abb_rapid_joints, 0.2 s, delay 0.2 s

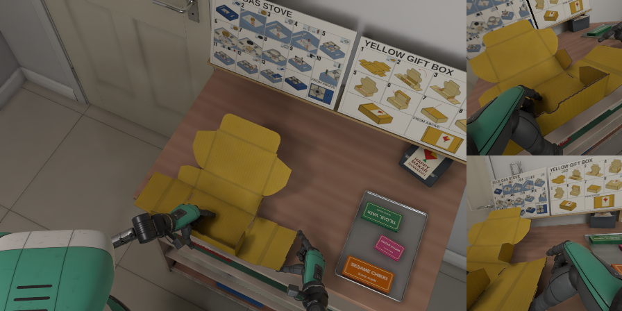R joints -3 24 22 100 86 -54 -14, 493 -309 39, 29 73 -62, 95 -12 30, 74, tips 15 -15 122, 15 104 124, 6 44 74, -10 40 66, -22 39 60. L joints 15 13 -41 115 3 -65 44, 446 -49 6, 7 -35 -93, -98 14 -13, 66, tips 16 7 123, 15 -104 124, 6 -44 75, -10 -40 66, -22 -39 59. Torso joints 241. Base. Camera -6 -404 1437, 44 23 -87, 45 -89 -2
T_ROB_R: MoveAbsJ [-2.7,24.0,21.7,100.2,86.1,-54.3,-14.4], vmax, fine, tool0;
T_ROB_R: g_MoveTo 73.8;
T_ROB_R: Set_thumb [15.1,-14.7,122.1];
T_ROB_R: Set_index [15.4,104.4,124.2];
T_ROB_R: Set_middle [6.4,43.8,74.4];
T_ROB_R: Set_ring [-9.9,40.1,66.3];
T_ROB_R: Set_little [-21.7,38.9,59.6];
T_ROB_L: MoveAbsJ [15.4,13.4,-40.9,114.8,2.5,-65.4,44.5], vmax, fine, tool0;
T_ROB_L: g_MoveTo 65.9;
T_ROB_L: Set_thumb [16.3,7.2,123.3];
T_ROB_L: Set_index [14.8,-103.8,124.0];
T_ROB_L: Set_middle [6.3,-43.6,74.7];
T_ROB_L: Set_ring [-9.7,-39.8,65.7];
T_ROB_L: Set_little [-21.6,-39.1,59.2];
Set_torso [241.1];
Set_base [0.0,0.0,0.0];

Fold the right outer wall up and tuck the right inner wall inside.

T_ROB_R: MoveAbsJ [10.0,30.2,14.2,89.0,85.7,-62.0,1.5], vmax, fine, tool0;
T_ROB_R: g_MoveTo 70.4;
T_ROB_R: Set_thumb [17.0,-11.4,123.4];
T_ROB_R: Set_index [15.3,105.9,124.0];
T_ROB_R: Set_middle [6.4,43.8,74.3];
T_ROB_R: Set_ring [-9.7,40.4,66.7];
T_ROB_R: Set_little [-21.5,39.6,59.6];
T_ROB_L: MoveAbsJ [15.6,13.2,-40.8,113.5,3.5,-66.3,44.4], vmax, fine, tool0;
T_ROB_L: g_MoveTo 50.5;
T_ROB_L: Set_thumb [16.6,7.2,123.3];
T_ROB_L: Set_index [13.9,-90.9,126.6];
T_ROB_L: Set_middle [6.1,-42.9,74.2];
T_ROB_L: Set_ring [-9.8,-40.1,65.0];
T_ROB_L: Set_little [-21.2,-38.3,58.6];
Set_base [0.0,-0.2,0.0];
